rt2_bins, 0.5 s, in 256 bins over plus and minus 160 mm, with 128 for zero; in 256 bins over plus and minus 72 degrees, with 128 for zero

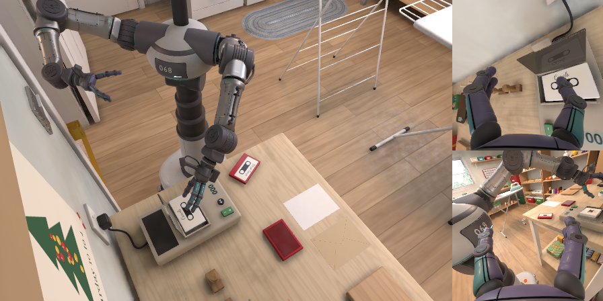R 288 -109 1091, -10 99 -7, 99 9 -14, 83, tips 0 -50 96, 8 49 97, -8 49 97. L 561 209 1027, 76 -29 -58, -65 -45 -61, 74, tips 0 43 97, 8 -43 97, -8 -43 97. Camera 865 380 1707, -57 -14 -81, -25 97 1

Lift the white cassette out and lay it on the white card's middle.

0 128 128 128 128 128 128 0 128 128 128 128 128 128 128 128 128 139 137 116 167 110 108 0 128 129 128 128 128 128 128 127 128
